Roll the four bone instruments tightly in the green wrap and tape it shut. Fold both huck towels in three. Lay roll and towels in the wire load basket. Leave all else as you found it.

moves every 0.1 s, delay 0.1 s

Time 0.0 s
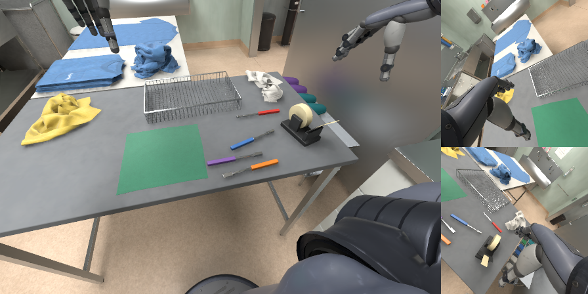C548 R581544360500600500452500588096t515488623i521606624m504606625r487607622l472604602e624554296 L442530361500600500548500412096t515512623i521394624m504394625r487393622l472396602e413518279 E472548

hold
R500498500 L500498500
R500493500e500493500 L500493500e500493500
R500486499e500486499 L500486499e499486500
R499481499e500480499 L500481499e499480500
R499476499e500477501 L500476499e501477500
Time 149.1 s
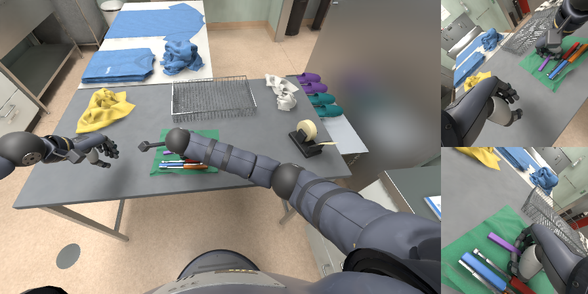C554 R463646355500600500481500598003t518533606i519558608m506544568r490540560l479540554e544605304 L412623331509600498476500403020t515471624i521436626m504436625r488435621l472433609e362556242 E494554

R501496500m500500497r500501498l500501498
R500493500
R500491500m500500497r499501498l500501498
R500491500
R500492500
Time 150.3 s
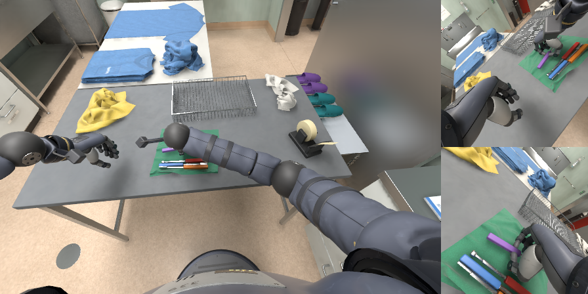C554 R463641355500600500481500598003t518533606i519558608m506545563r490543556l478542550e544604305 L412623331509600498476500403020t515471624i521436626m504436625r488435621l472433609e362556242 E494554

R500492493500501500500
R501492489500502500500
R500495486500503500500
R500499485500505500500
R500501484500505500500e497504496
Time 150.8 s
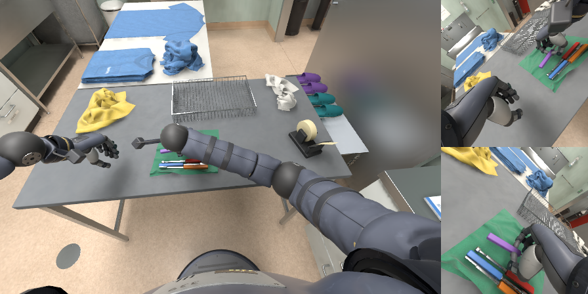C554 R463638350500600500485500599003t518533606i519558608m506545563r490543556l478542550e544605304 L412623331509600498476500403020t515471624i521436626m504436625r488435621l472433609e362556242 E494554

R500501484500505500500e498503496
R501502485500505499500e498502497
R500502486500505500500e498500500
R500501490500504500500e499498502
R500500493e500497503
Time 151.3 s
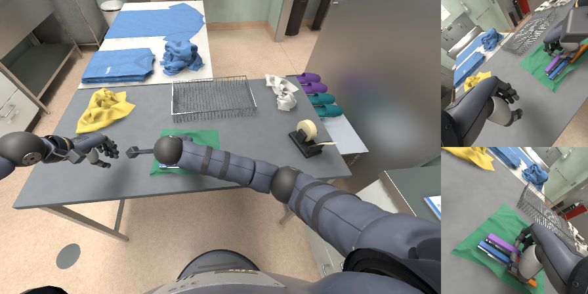C554 R463639342500600500494500600003t518533606i519558608m506545563r490543556l478542550e543606303 L412623331509600498476500403020t515471624i521436626m504436625r488435621l472433609e362556242 E494554

R500500496499501500500e500498502
hold
hold
R500500499
R500502498
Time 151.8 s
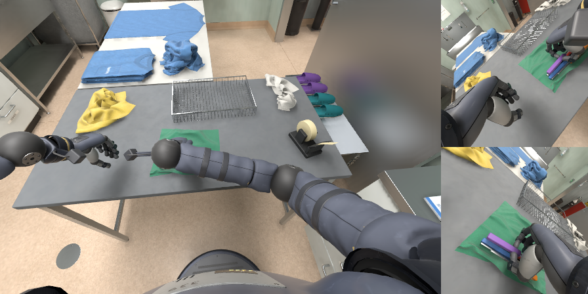C554 R463639341500600499496501600003t518533606i519558608m506545563r490543556l478542550e543606303 L412623331509600498476500403020t515471624i521436626m504436625r488435621l472433609e362556242 E494554

R500503497501501500500
R501504497
R500505498500501500500
R500505499500501500500
R500504499
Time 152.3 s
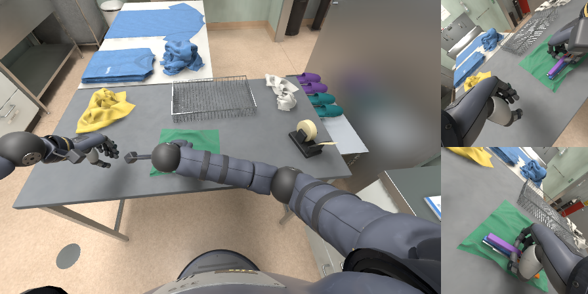C554 R463641340500600500497500600003t518533606i519558608m506545563r490543556l478542550e543607302 L412623331509600498476500403020t515471624i521436626m504436625r488435621l472433609e362556242 E494554

R500504499
hold
R501502500
hold
hold
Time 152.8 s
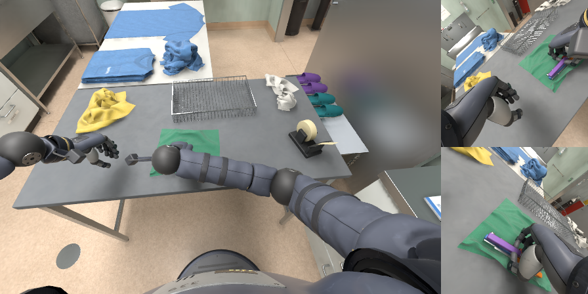C554 R463643339500600500498500600003t518533606i519558608m506545563r490543556l478542550e543607301 L412623331509600498476500403020t515471624i521436626m504436625r488435621l472433609e362556242 E494554

hold
Rt501504498i501495497
Rt500501499i500498499
Rt500499500i500501500
Rt500497500i500502500
Rt500496501i500503500
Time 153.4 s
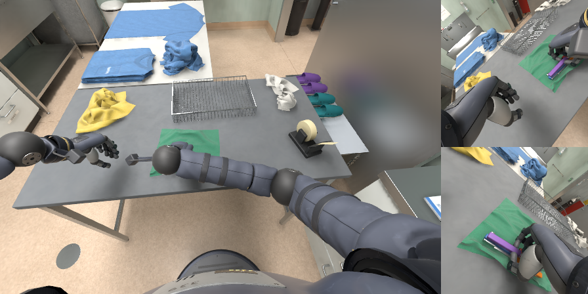C554 R463643339500600500498500600005t518532606i519560608m506545563r490543556l478542550e543607301 L412623331509600498476500403020t515471624i521436626m504436625r488435621l472433609e362556242 E494554

Rt500495500i500504500
Rt499492501i498510500m500499505r500500503l500498504
Rt499495501i498508500m500498507r500499504l500499503
Rt500497500m500499509r500498507l501498506
Rt500500499i500501499m500500506r500499504l501499502
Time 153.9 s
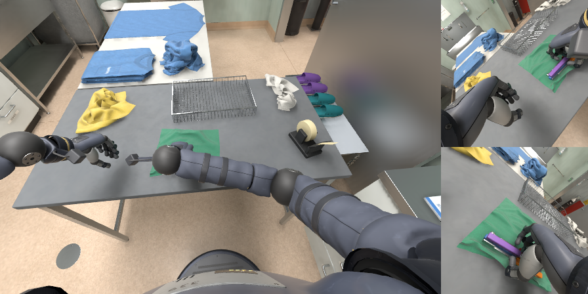C554 R463643339500600500498500600017t517524607i517569608m506543570r490542560l478540554e543607301 L412623331509600498476500403020t515471624i521436626m504436625r488435621l472433609e362556242 E494554

Rm500501504r500501504l501498503
Rr500500502l501499503
Rr500500502
Rm500500501l500500502
Rr500499501
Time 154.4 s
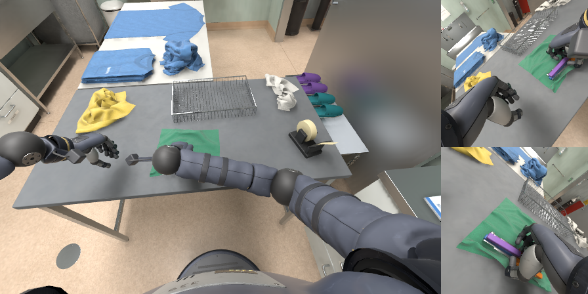C554 R463643339500600500498500600017t517524606i517569607m506544574r490541564l479539559e543607301 L412623331509600498476500403020t515471624i521436626m504436625r488435621l472433609e362556242 E494554

R500499500r500499501
R500494500
R500488500r500500501
R501482499
R504479499
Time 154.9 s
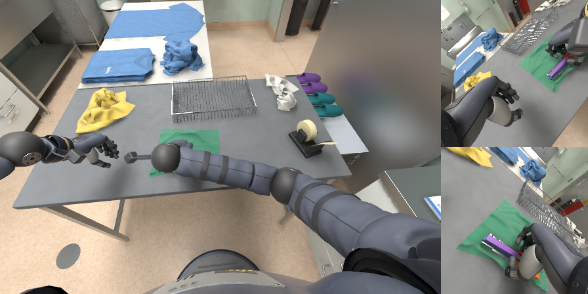C554 R464638339500600500498500600017t517524606i517569607m506544574r490541566l479539559e543606302 L412623331509600498476500403020t515471624i521436626m504436625r488435621l472433609e362556242 E494554

R511483499500498501500
R519489499500496501500e523499505
R525493498500495501500e529500504
R526494498500495502500e530501501
R525495498499495502500e530501499
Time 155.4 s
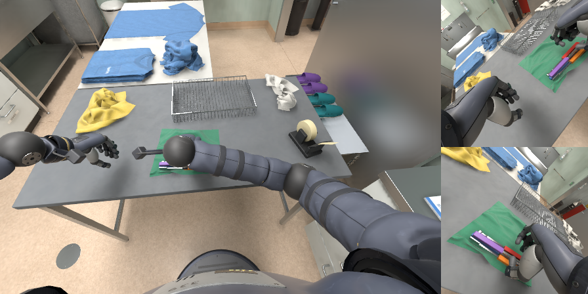C554 R473632339498600501491499600017t517524606i517569607m506544574r490541566l479539559e554606304 L412623331509600498476500403020t515471624i521436626m504436625r488435621l472433609e362556242 E494554

R525495498499495502500e530500498
R525495497499496502500e530500497
R526494498500496502500
R526494498500495502500
R525495498499495501500
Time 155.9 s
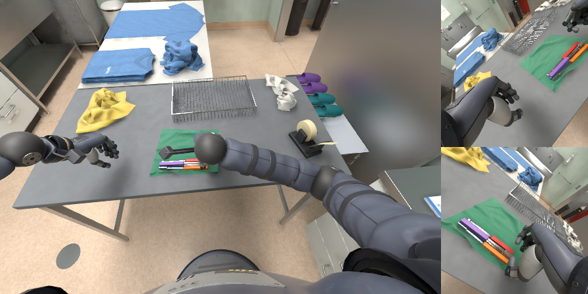C554 R487629337494600499482499598017t517524606i517569607m506544574r490541566l479539559e571606302 L412623331509600498476500403020t515471624i521436626m504436625r488435621l472433609e362556242 E494554

R523495498499496501500
R520496498500496501500
R516497499500497501500
R512497499500498501500
hold
